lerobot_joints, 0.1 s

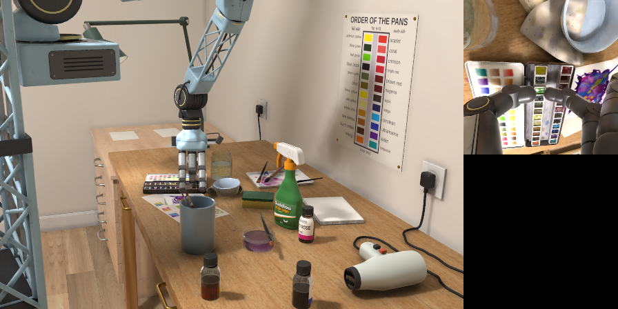R joints 7 76 35 112 88 -40 37, 526 197 22, -5 -11 -99, -49 -87 12, 11, tips 0 -19 158, 30 117 164, 0 15 161, -30 115 165. Torso joints 698. Base. Camera -241 -1180 566, 53 80 -27, 83 -55 1
{"j1.pos": 6.5, "j2.pos": 76.4, "j3.pos": 35.0, "j4.pos": 112.0, "j5.pos": 88.1, "j6.pos": -40.0, "j7.pos": 37.1, "grip.pos": 7, "thumb_x.pos": 0.0, "thumb_y.pos": -19.5, "thumb_z.pos": 157.9, "index_x.pos": 30.3, "index_y.pos": 117.0, "index_z.pos": 163.7, "middle_x.pos": 0.0, "middle_y.pos": 15.1, "middle_z.pos": 160.7, "ring_x.pos": -30.3, "ring_y.pos": 115.3, "ring_z.pos": 164.8, "t1.pos": 698.0, "forward.pos": 0.0, "left.pos": 0.0, "turn_left.pos": 0.0}

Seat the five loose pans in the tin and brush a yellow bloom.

{"j1.pos": 6.5, "j2.pos": 76.4, "j3.pos": 35.0, "j4.pos": 112.0, "j5.pos": 88.2, "j6.pos": -40.0, "j7.pos": 37.0, "grip.pos": 0, "thumb_x.pos": 0.0, "thumb_y.pos": -17.9, "thumb_z.pos": 157.3, "index_x.pos": 30.3, "index_y.pos": 119.5, "index_z.pos": 162.0, "middle_x.pos": 0.0, "middle_y.pos": 12.0, "middle_z.pos": 159.2, "ring_x.pos": -30.3, "ring_y.pos": 114.5, "ring_z.pos": 165.5, "t1.pos": 698.0, "forward.pos": 0.2, "left.pos": 0.0, "turn_left.pos": 0.0}
